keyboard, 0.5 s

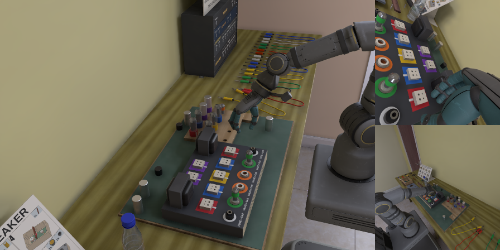R 142 645 938, 0 100 -1, -97 0 -25, 29, tips 13 18 104, 18 60 106, 4 60 105. Base. Camera 781, -3 55 83, 100 5 0

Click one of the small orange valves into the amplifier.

> a8 f9 w112 x1
